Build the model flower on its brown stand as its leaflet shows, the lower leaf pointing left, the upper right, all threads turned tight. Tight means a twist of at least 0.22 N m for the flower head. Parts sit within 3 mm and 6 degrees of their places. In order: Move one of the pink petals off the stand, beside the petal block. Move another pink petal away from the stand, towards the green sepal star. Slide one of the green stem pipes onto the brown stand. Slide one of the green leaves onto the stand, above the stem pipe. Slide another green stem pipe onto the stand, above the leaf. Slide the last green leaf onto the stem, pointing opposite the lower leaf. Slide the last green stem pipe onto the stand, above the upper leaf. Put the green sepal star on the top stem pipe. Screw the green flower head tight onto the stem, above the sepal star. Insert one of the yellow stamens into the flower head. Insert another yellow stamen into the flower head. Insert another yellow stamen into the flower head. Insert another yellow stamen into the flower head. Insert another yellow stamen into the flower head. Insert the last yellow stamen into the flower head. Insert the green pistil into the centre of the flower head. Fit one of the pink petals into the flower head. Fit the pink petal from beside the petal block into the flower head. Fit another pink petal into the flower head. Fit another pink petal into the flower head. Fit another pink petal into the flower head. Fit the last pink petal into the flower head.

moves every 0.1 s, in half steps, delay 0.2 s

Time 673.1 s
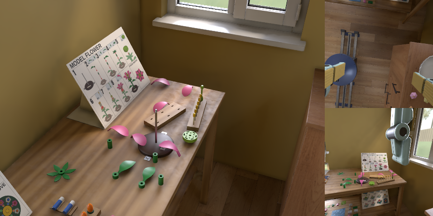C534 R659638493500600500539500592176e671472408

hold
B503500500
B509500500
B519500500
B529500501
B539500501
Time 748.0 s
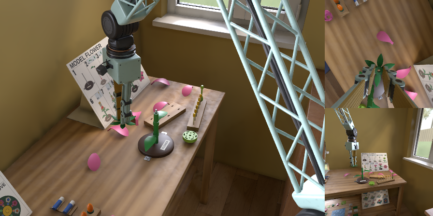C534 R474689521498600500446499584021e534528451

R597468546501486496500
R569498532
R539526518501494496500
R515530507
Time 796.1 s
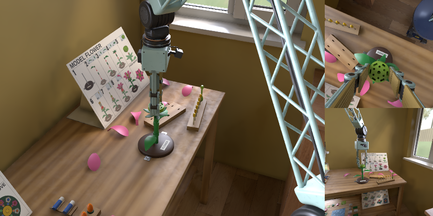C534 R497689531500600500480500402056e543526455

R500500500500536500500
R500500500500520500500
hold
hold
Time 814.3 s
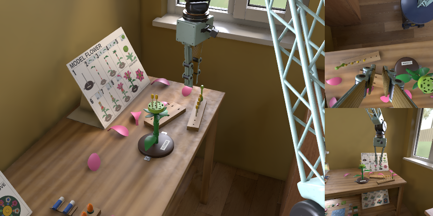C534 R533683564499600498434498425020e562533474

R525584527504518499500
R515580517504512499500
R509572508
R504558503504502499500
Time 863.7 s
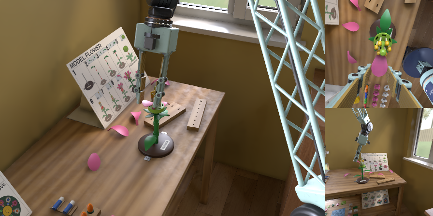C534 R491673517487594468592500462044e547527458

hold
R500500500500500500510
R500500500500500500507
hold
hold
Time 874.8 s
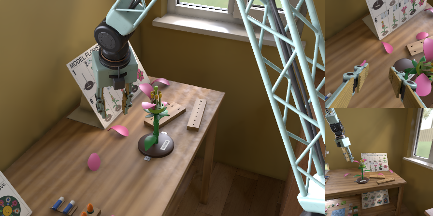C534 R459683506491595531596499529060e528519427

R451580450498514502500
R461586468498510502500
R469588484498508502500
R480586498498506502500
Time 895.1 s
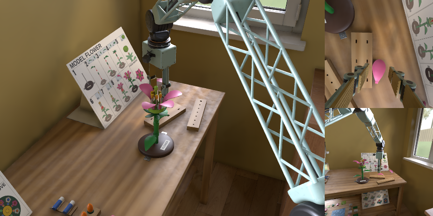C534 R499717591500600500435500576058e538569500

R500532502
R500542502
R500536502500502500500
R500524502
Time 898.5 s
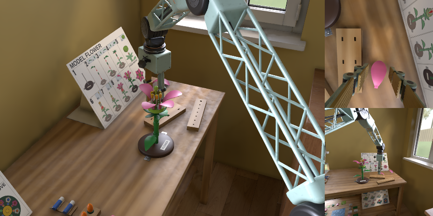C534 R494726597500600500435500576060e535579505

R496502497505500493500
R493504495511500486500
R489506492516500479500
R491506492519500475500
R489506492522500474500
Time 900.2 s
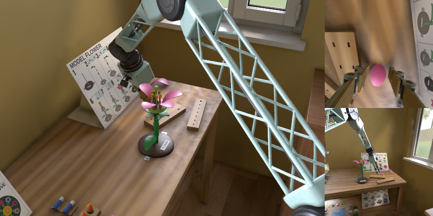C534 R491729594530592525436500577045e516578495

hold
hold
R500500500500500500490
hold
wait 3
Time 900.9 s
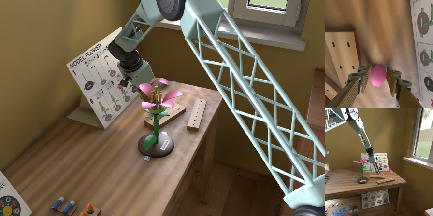C534 R491729594530592525436500577044e516578495

hold
R493476495
R484448487
R472414474
R464400464500502502500
R456390455496506507500
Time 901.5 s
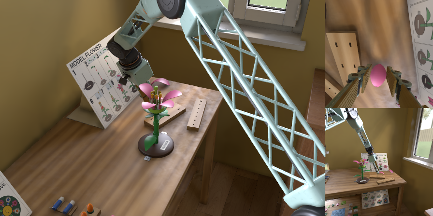C534 R489722592529592526436499577044e516572490

R456390446496508511500
R453398438493512517500
R451402429489516522500
R448408420486518528500
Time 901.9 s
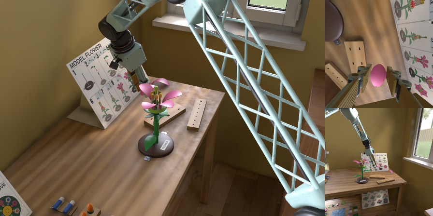C534 R480701583525594525438495579044e518557479

R450414415486520532500
R449422408483524535500
R448426404480526539500
R448430402476528540500
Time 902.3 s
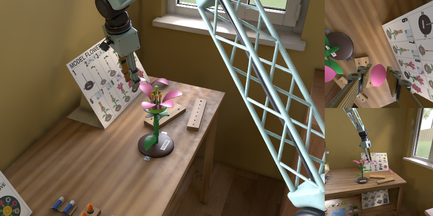C534 R470682566509598518451489586044e525542466

R451430399475528542500
R465432397471526541500
R491436400472524539500
R539452418475520532500
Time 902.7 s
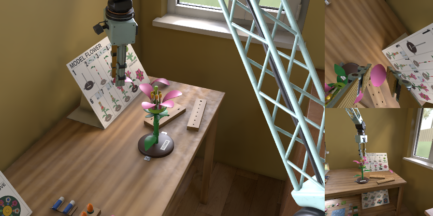C534 R460668546485599506472490595044e535529454

R579476438480514520500
R593510463486506511500
R583536484489502506500
R562550496
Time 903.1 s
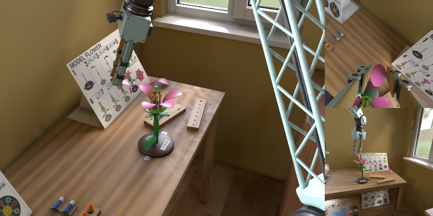C534 R469660530467594498486497599044e551519445

R544546503496500497500
R522530502
hold
R502500500
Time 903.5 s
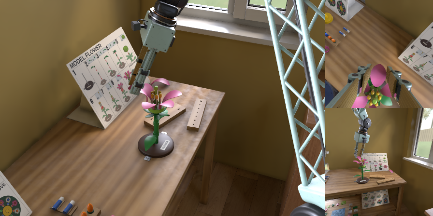C534 R481668529465593494486501599044e554520450

hold
hold
hold
R500502500
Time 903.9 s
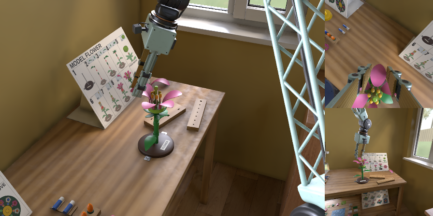C534 R481669530466594495486500599044e554520449

R500504498
R500506498
R500508500
R500510500
R500512500
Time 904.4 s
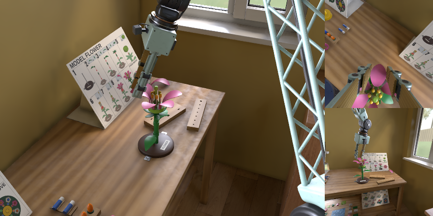C534 R481670529466594495486500599044e553520450

R500512500
R500512500
R500510500
hold
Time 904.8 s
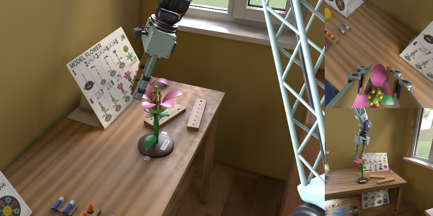C534 R481673529466594495486501599044e553521451

hold
hold
R500500500500500500510
R500500500500500500507
hold
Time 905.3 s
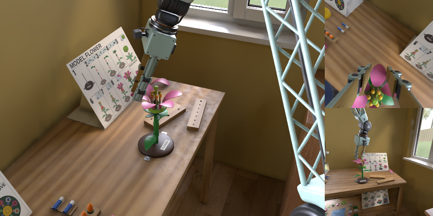C534 R481673529466594495486500599044e553521451

hold
hold
hold
R502474502
R504446509
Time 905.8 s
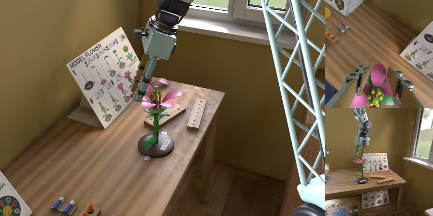C534 R481673529466594495486500599051e553521451

R515432538500502500500
R524446574500504500509
R535488603498506502500
R539522614500506502500
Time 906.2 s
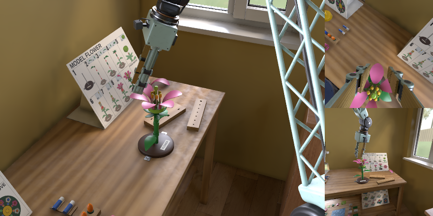C534 R483663534466594496487500599051e556520450

R541548620500506502500
R541550620502506502500
R543550621504508503500
R541548620504508503500
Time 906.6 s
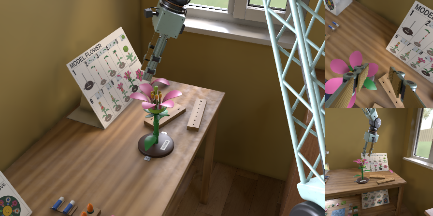C534 R491667557465594495491502600060e557530468

R541548620504508501500
R543550623504508501500
R542550618506508501500
R543548621505508503500
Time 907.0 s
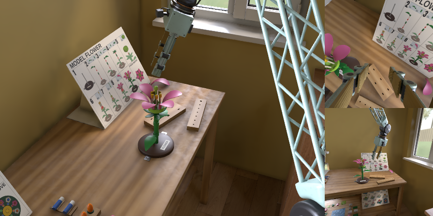C534 R500676582464593496495502600060e560545487

R541550620505508503500
R543550623505510503500
R539550620
R539550620505508503500
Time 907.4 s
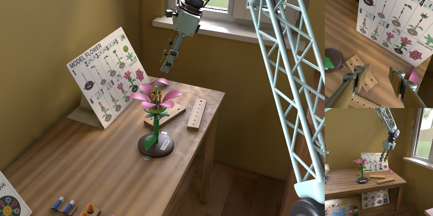C534 R509685606463593498499502600060e564563504

R536556617505508503500
R531562610505508503500
R518572595505508503500
R503584576
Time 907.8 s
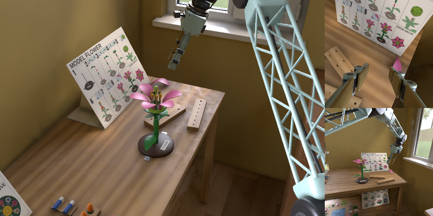C534 R517695629462593499503502600060e568588520

R489586555
R480586537505504503500
R475576522
R477564512
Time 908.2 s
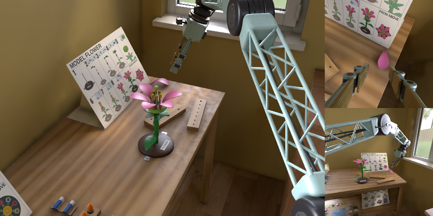C534 R517711643462592500506502600060e567610529

R485538505
hold
hold
hold
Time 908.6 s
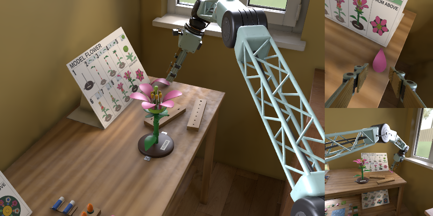C534 R513722645461592502507501600060e565615531

R494516501
R487530502
R484538501
R484534501
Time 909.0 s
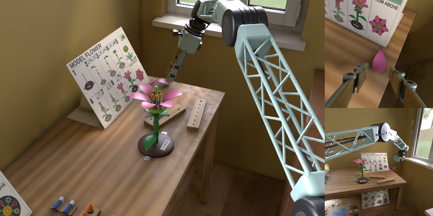C534 R513723646461592503507500600060e565616531

R489522502
R494516501
hold
hold
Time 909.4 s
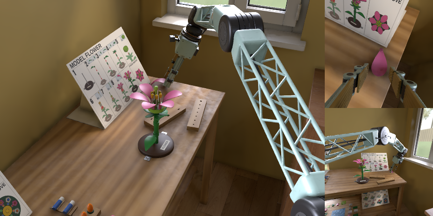C534 R510729646461592502507500600060e563620532

hold
R500500500500500500478
hold
hold
hold
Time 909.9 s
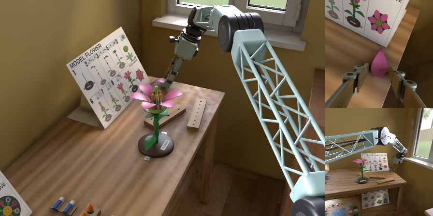C534 R510729646461592503507500600060e563620531

hold
hold
hold
hold
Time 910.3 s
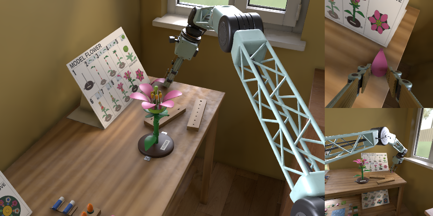C534 R510729646461592503507500600044e563620531

R500474500500500498490
R499446496500498498500
R500410480505494495500
R499402463507488493500
R499404445510482490500
R498422436511478486500
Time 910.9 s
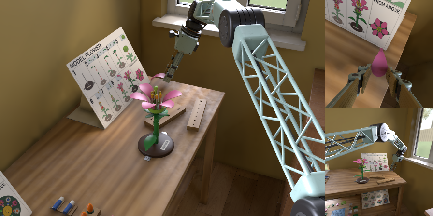C534 R509718643462592504504497600044e563604526

R496438426512476482500
R496442418514472480500
R494446407514468478500
R493446399515466474500
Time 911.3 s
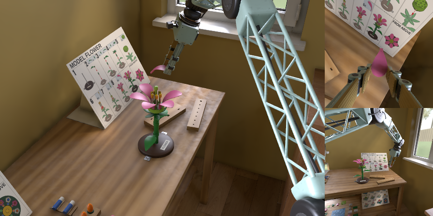C534 R509702630468594509489487599044e560577512

R493444393514464472500
R493442389514462470500
R494442387512460470500
R492440384510460469500
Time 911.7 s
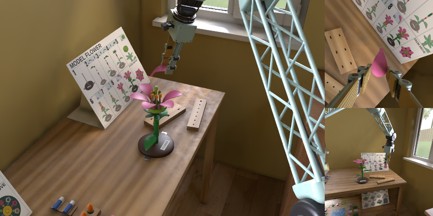C534 R508691609480597517463477590044e555552492

R494442387508460469500
R494442385507462467500
R494442385507462467500
R492442384505462466500
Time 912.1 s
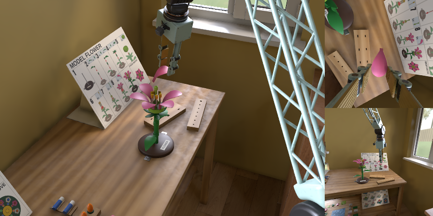C534 R507679586493597524435477573044e551533470

R492442386505462466500
R489456390502466468500
R488476396500472471500
R486506418498482479500
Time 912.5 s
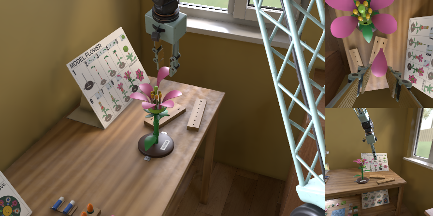C534 R506667562506595531414489551044e549521448

R485526442496490489500
R487528471
R496514489496500499500
hold
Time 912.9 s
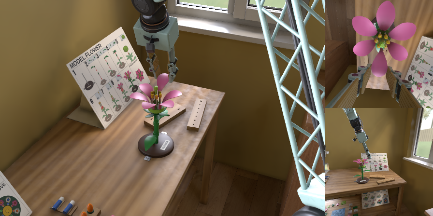C534 R503668546514593533408499540044e545518441

R500500502
hold
hold
hold
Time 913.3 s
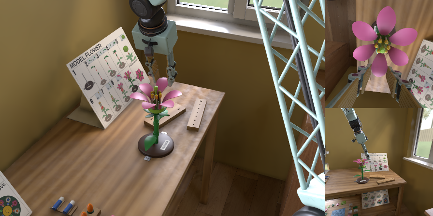C534 R503669546514594532408500540044e545519442

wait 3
R500502500
R500506500
R500510500
R500512500
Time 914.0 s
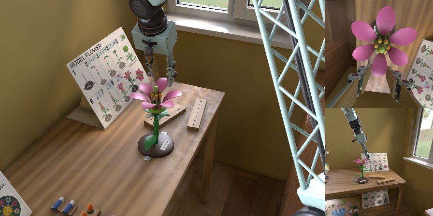C534 R503670546514594532408500540044e545519442

R500512500
R500512502
R500512500
R498510500
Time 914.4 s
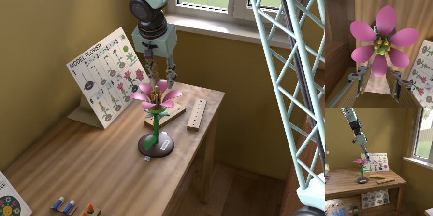C534 R503672546514594532408500540044e544520443

hold
R500502500
hold
hold
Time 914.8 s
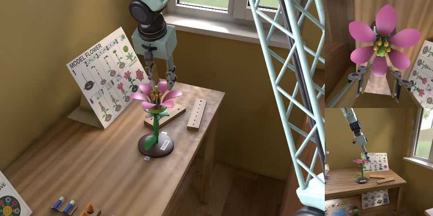C534 R503673546514594532408500540044e544520444

hold
hold
R500498500
hold
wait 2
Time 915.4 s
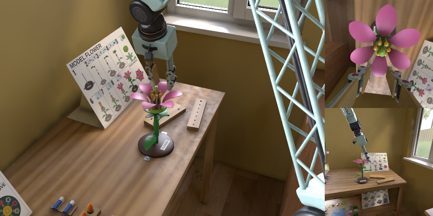C534 R503673546514594532408500540044e544520444

R500500500500500500510
R500500500500500500507
hold
hold
hold
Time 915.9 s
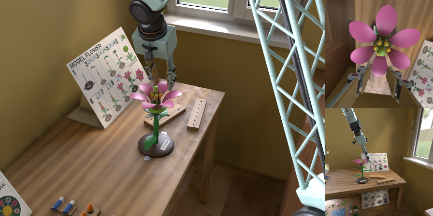C534 R503673546514594532408500540052e544520444

hold
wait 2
R500478500
R500452500498500502500
R502424502493500503500
